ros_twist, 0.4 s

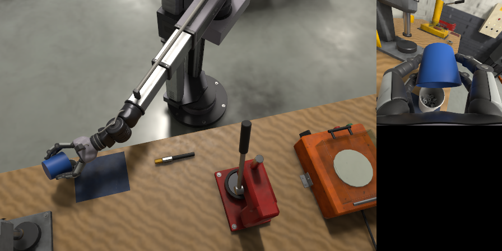R -21 -1025 120, -49 -85 -19, -85 42 31, 59, tips 19 -38 146, 18 36 147, -18 37 146, -18 -38 146. Camera 498 -1049 1069, -20 38 -90, 85 52 3

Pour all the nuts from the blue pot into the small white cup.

twist: {linear: {x: 0.002, y: 0.011, z: 0.043}, angular: {x: -0.24, y: -0.03, z: -0.02}}
gripper: {position: 0.044}
thumb: {thumb_x: 0.000, thumb_y: 0.000, thumb_z: 0.000}
index: {index_x: 0.000, index_y: 0.000, index_z: 0.000}
middle: {middle_x: 0.000, middle_y: 0.000, middle_z: 0.000}
ring: {ring_x: 0.000, ring_y: 0.000, ring_z: 0.000}
